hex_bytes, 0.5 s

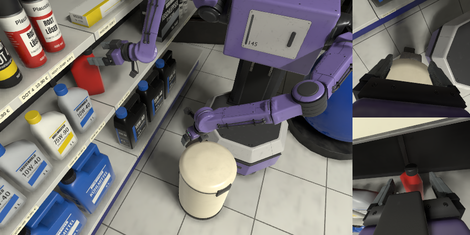R -299 558 789, -93 23 29, 30 0 96, 94. L 83 879 617, -15 95 28, 88 -1 48, 94. Camera 1292, 0 77 64, 100 -1 0

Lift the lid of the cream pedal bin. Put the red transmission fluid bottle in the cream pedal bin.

8578189AA7E581C8100007FF818A0281A88B827000
